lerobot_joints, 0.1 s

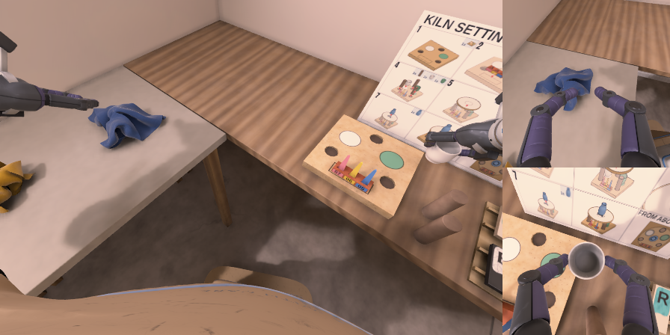R joints 117 53 -117 114 -66 -21 -110, 488 -374 101, 53 -12 -84, -21 -98 0, 50, tips 0 -33 146, 0 33 146. L joints 141 100 -110 136 -72 -8 -154, 393 433 191, 73 -13 -67, -17 -99 0, 25, tips 0 21 146, 0 -21 146. Torso joints 442. Base. Camera 96 14 480, 55 10 -83, 18 -98 0
{"right_j1.pos": 116.8, "right_j2.pos": 53.4, "right_j3.pos": -117.3, "right_j4.pos": 114.1, "right_j5.pos": -66.2, "right_j6.pos": -21.1, "right_j7.pos": -110.5, "right_grip.pos": 40, "right_thumb_x.pos": 0.0, "right_thumb_y.pos": -33.2, "right_thumb_z.pos": 145.7, "right_index_x.pos": 0.0, "right_index_y.pos": 33.3, "right_index_z.pos": 146.3, "left_j1.pos": 140.8, "left_j2.pos": 100.3, "left_j3.pos": -110.1, "left_j4.pos": 135.6, "left_j5.pos": -72.4, "left_j6.pos": -7.6, "left_j7.pos": -153.8, "left_grip.pos": 20, "left_thumb_x.pos": 0.0, "left_thumb_y.pos": 21.2, "left_thumb_z.pos": 145.6, "left_index_x.pos": 0.0, "left_index_y.pos": -20.8, "left_index_z.pos": 146.2, "t1.pos": 442.1, "forward.pos": 0.0, "left.pos": 0.0, "turn_left.pos": 0.0}

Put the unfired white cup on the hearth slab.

{"right_j1.pos": 116.2, "right_j2.pos": 42.6, "right_j3.pos": -117.8, "right_j4.pos": 111.0, "right_j5.pos": -65.9, "right_j6.pos": -20.0, "right_j7.pos": -103.3, "right_grip.pos": 28, "right_thumb_x.pos": 0.0, "right_thumb_y.pos": -23.9, "right_thumb_z.pos": 143.9, "right_index_x.pos": 0.0, "right_index_y.pos": 19.5, "right_index_z.pos": 143.4, "left_j1.pos": 140.9, "left_j2.pos": 100.3, "left_j3.pos": -109.9, "left_j4.pos": 135.6, "left_j5.pos": -72.6, "left_j6.pos": -7.4, "left_j7.pos": -153.8, "left_grip.pos": 20, "left_thumb_x.pos": 0.0, "left_thumb_y.pos": 21.4, "left_thumb_z.pos": 145.6, "left_index_x.pos": 0.0, "left_index_y.pos": -21.2, "left_index_z.pos": 146.3, "t1.pos": 441.4, "forward.pos": 0.0, "left.pos": 0.2, "turn_left.pos": 0.0}
